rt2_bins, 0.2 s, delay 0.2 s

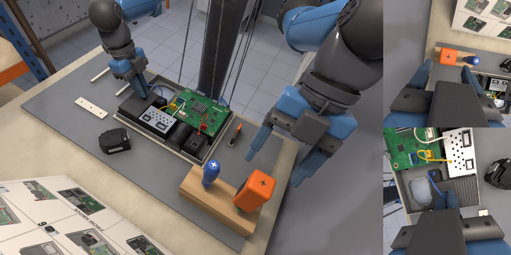R 511 -105 96, 6 34 -94, 98 -18 0, 8. L 697 263 261, 40 -7 -91, -18 -98 0, 70. Camera 888 158 564, -55 -13 -82, -35 93 9

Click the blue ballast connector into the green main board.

0 128 128 134 128 128 128 255 128 128 128 128 128 128 64
